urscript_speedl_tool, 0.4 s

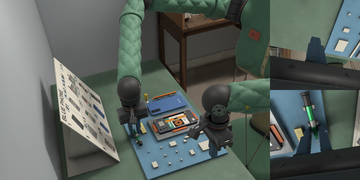R -82 799 801, 0 100 0, -95 0 -31, 18. L 173 701 584, 0 100 0, -31 0 95, 0. Camera 829, -6 60 80, 99 10 0

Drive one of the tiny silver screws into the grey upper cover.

speedl(in_tool([-0.001, 0.003, -0.005, 0.00, 0.00, 0.00]), a=5) # right
rq_move(255) # right
speedl(in_tool([0.001, 0.001, 0.000, 0.00, 0.00, 0.00]), a=5) # left
rq_move(255) # left
